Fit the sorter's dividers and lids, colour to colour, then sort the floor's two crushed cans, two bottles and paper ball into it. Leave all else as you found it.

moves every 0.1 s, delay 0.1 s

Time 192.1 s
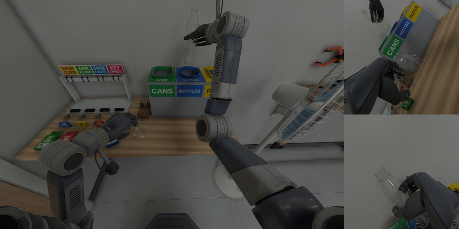C542 R522521407427533560562494579042t515516624i521572625m504574625r488575621l472570609e535572314 L456594332500582558442547433037t515479624i521430625m504425626r488426621l472410609e423631254 E500542

R500527500
R500533499
R500533499
R500528499
R500523499
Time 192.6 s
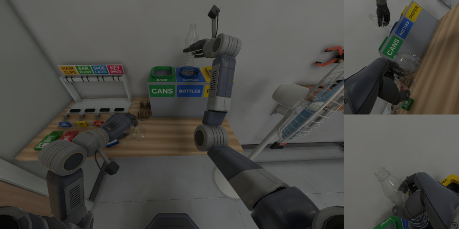C542 R522536407427534559562495578042t516516624i521573625m504574625r487575622l472570609e534584311 L456594332500582558442547433037t515479624i521430625m504425626r488426621l472410609e423631254 E500542

R501518499
R501512498
hold
hold
hold
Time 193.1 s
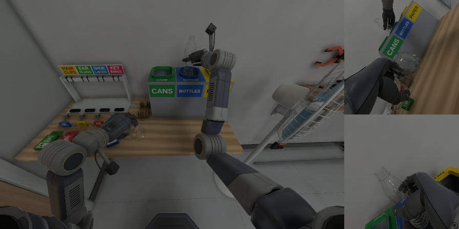C542 R522544407427534559562495579042t516516624i521573625m504574625r487575622l472570609e534591308 L456594332500582558442547433037t515479624i521430625m504425626r488426621l472410609e423631254 E500542

hold
Rt500506499i500496499m500498499r500498500
Rt501500500i500499500m500499500r500499500
Rt500498500i500502500m500502500r500502500l500502500
Rt500498500i500503500m500503500r500503500l500503500
Rt499497500i500504500m500504500r500505500l500505500
Rt499493500i500510500m500509500r500509500l500512500
Rt499485500i500517500m500516500r500516500l500521498
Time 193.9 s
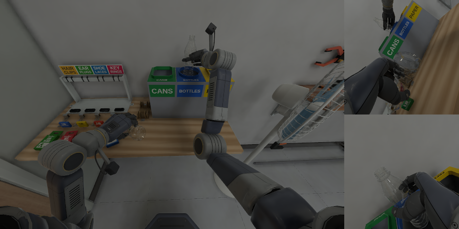C542 R522544407427534559562495579050t516512624i521577625m504578625r487579622l472574609e534591308 L456594332500582558442547433037t515479624i521430625m504425626r488426621l472410609e423631254 E500542

Rt500488500i500516500m500515500r500514500l500519497
Rt500493500
hold
hold
hold
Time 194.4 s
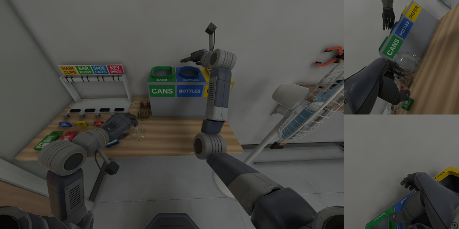C542 R522544407427534559562495579079t515499624i521594625m504594625r487594622l473593608e534591308 L456594332500582558442547433037t515479624i521430625m504425626r488426621l472410609e423631254 E500542

hold
hold
hold
hold
hold
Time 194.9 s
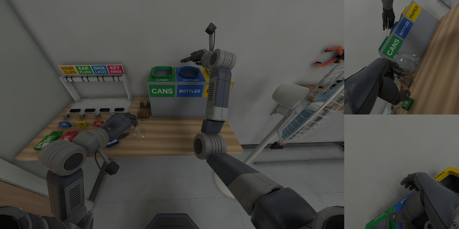C542 R522544407427534559562495579079t515500624i521594625m504594625r487594622l473593608e534591308 L456594332500582558442547433037t515479624i521430625m504425626r488426621l472410609e423631254 E500542

hold
hold
hold
R503497488500499498500 L506490504499498497500
R505495475501499496500 L511480509498496493500
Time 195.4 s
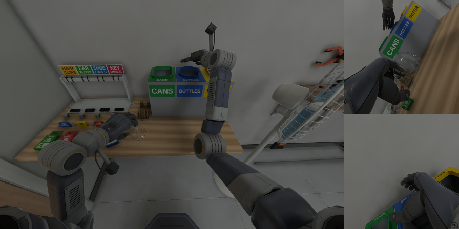C542 R522544407427534559561495579079t515500624i521594625m504594625r487594622l473593608e534591308 L456593332500582557443547433037t515480624i521430625m504425626r488426621l472410609e421630257 E500542

R507492463502498494500 L516471513497494489500
R508491454502496492500 L520465515496493486500
R510492449502496491500 L523461517496492485500
R512496447502496491500 L524459517496492484500
R512503450502495489500 L524458517496492484500
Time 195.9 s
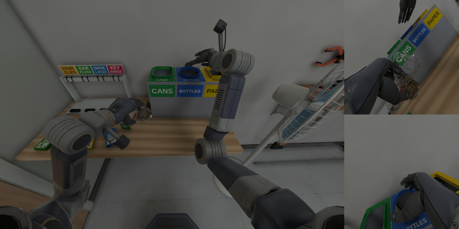C542 R526541387429541558557485581079t515500624i521594625m504594625r487594622l473593608e536596306 L466578339511584553461553424037t515480624i521430625m504425626r488426621l472410609e414616281 E500542

R511508455503494487500 L523459518496492484500
R509511465503493486500 L523460518496492484500e517462537
R507512474503493484500 L523460517496492484500
R507513478504493483500 L523460517496492485500
R506515479504492483500 L523460518496491485500
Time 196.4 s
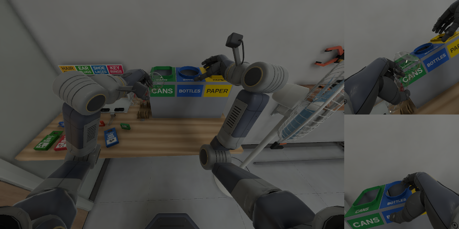C542 R531546365436555553543468585079t515500624i521594625m504594625r487594622l473593608e541603303 L479555349529582548490553416037t515480624i521430625m504425626r488426621l472410609e423595304 E500542

R506517481504492483500 L523460517496491484500
R507519482504493483500 L523460517496492484500t501493499m500505498
R506521482504493483500 L523462518496492485500t501494500
R506522483504493483500 L522464519496492485500t501493499i499505499
R506523484504493483500 L522468522496492484500t501491499i499506498m500506498e523474506
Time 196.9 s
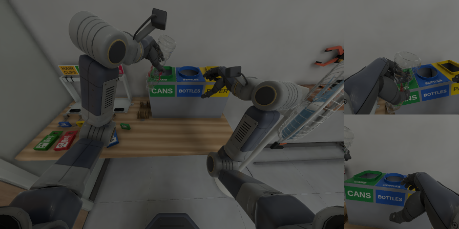C542 R535557355449570550517451585079t515500624i521594625m504594625r487594622l473593608e548610298 L492533360545576547518543412037t516479624i521430625m504426625r488426621l472410609e439576315 E500542

R506524483503493483500 L522473525497492484500t500489498
R506524483503493483500 L523478530497493487500i500506499
R506524484504493483500 L525481534497494489500
R506524484504493484500 L525487539498495491500t500491499
R505524483504493484500 L525492542499496493500
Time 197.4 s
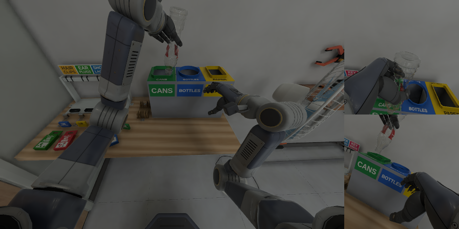C542 R539570346468580551489444582079t515500624i521594625m504594625r487594622l473593608e554620289 L506518376558566548540528413035t516478623i521430625m504426625r488426621l472410609e453562317 E500542

R505524483504493483500 L524498544499496493500
R505524483504493483500 L522501542500496494500
R505524483504493483500 L518502537500497495500
R506524483504493483500 L514502530500498496500
R505524483504493483500e498512464 L511502524500498496500
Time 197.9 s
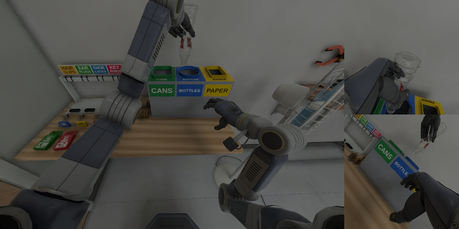C542 R543584337488583554460446574079t515500624i521594625m504594625r487594622l473593608e557629274 L519517399562561550549520415036t516478624i521430625m504426625r488426621l472410609e465552314 E500542

R504522485503494485500e497510465 L508501518500498497500
R503513491502496491500 L504500510
R501504496
Lt498496500i500504499m501505499
hold
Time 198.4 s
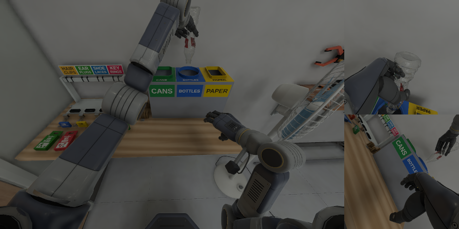C542 R545594332500582558443453567079t515500624i521594625m504594625r487594622l473593608e556634260 L524518408563558551551517416036t516478624i521430625m504426625r488426621l472410609e470546312 E500542

hold
Lt500494499
R499499500 L498499497
hold
R498500499
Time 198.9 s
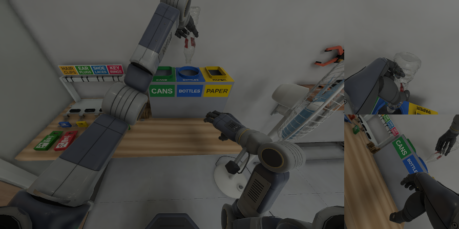C542 R545594332500582557443453567079t515500624i521594625m504594625r487594622l473593608e556634260 L523518408563558551552518416037t514480624i521430625m505426625r488426621l472410609e470546312 E500542

L499500498
hold
R500499499
L498504499t501494500
L498513499500500499500
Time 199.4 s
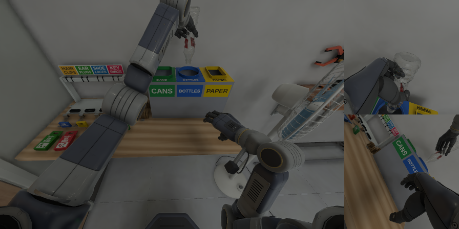C542 R545594332500582557443453567079t515500624i521594625m504594625r487594622l473593608e556634260 L523518407563558551552518416037t514480624i521430625m505426625r488426621l472410609e469547312 E500542

L498524500
L498533500
L499536499e489533505
L499535498
L500531498
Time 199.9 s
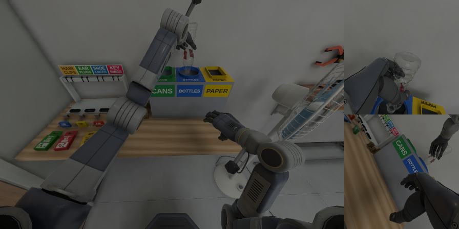C542 R545594332500582557443453567079t515500624i521594625m504594625r487594622l473593608e556634260 L523534408564558551552517416038t515480624i521430625m505426625r488426621l472410609e464564315 E500542

L500526499t501492499m500504499
L499520499
L499516499
L499511499
L500504498
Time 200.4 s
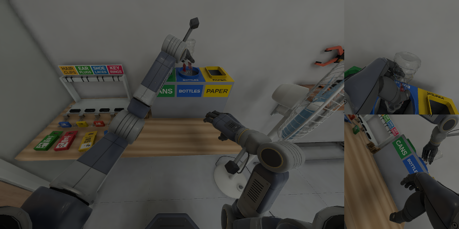C542 R545594332500582557443453567079t515500624i521594625m504594625r487594622l473593608e556634260 L523546408564558551552517416037t516480624i521430625m504425625r488426621l472410609e463573315 E500542

hold
hold
L499499499
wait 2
L499499500
hold
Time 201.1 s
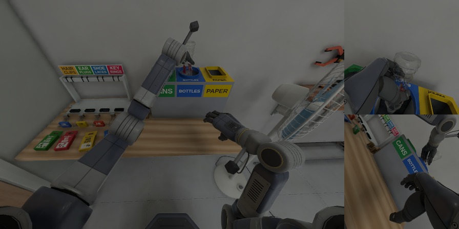C542 R545594332500582557443453567079t515500624i521594625m504594625r487594622l473593608e556634260 L523547408564558551552517416037t516480624i521430625m504425625r488426621l472410609e463574314 E500542

hold
hold
Lt500496500i499502500m500503500
Lt500499500i500501500m500501500
Lt500501500i500499500m500499500r500499500l500499500
Lt500503500i500498500m500497500r500497500l500497499
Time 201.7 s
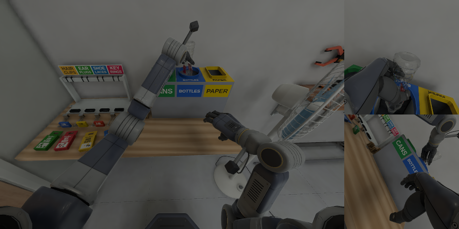C542 R545594332500582557443453567079t515500624i521594625m504594625r487594622l473593608e556634260 L523547408564558551552517416039t515481624i521429625m504425626r488426621l472410609e463573314 E500542

Lt500503500i500496500m500496500r500495500l500496498
Lt500507500i500490500m500493500r500492500l500493497
Lt500515500i500482500m500486499r500485501l500492496
Lt500514500i500484500r500486501
Lm500492500l499493497
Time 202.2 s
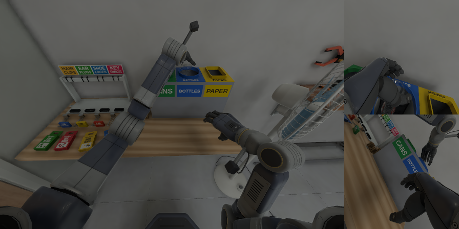C542 R545594332500582557443453567079t515500624i521594625m504594625r487594622l473593608e556634260 L523547408564558551552517416063t515492624i521415626m504413625r488413622l473405607e463573314 E500542

Ll499496498
Ll499499499
Li500499500l500502501
Lr499500500l500502501
Ll500502501
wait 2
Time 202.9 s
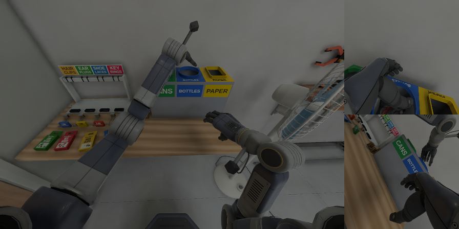C542 R545594332500582557443453567079t515500624i521594625m504594625r487594622l473593608e556634260 L523547408564558551552517416075t515498624i521408625m504408626r487408622l473405607e463573314 E500542

L494497488501501502500
L488495476501502503500
L482493466501502504500
L478492458502503505500e478514500
L476492454502504506500
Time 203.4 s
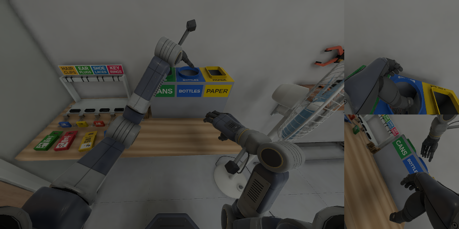C542 R545594332500582557443453567079t515500624i521594625m504594625r487594622l473593608e556634260 L517545397562560551549521415075t515498624i521408625m504408626r487408622l473406607e458578314 E500542

L475494452501504507500
L473498453501504507500
L471503455502504508500
L473508461503506511500e474513495
L476512467503508514500e473511494
